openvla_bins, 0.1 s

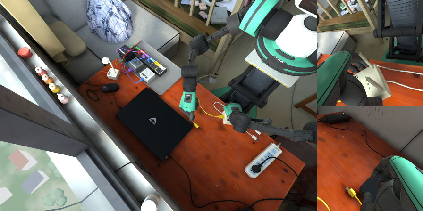R 182 41 798, 37 51 78, -36 85 -39, 17, tips 17 24 107, 17 69 107, 6 43 74, -10 40 66, -21 39 60. L 387 57 832, 20 43 88, -9 90 -42, 63, tips 14 -8 124, 21 -86 125, 4 -86 125, -12 -86 122, -28 -85 110. Base. Camera 878, -3 -41 -91

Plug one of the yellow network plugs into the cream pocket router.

126 127 131 128 130 134 47 128 128 128 128 128 128 128 128 128 128 128 128 128 128 128 132 128 132 127 130 131 127 128 128 128 128 128 128 128 128 128 128 128 128 128 128 128 128 128 128
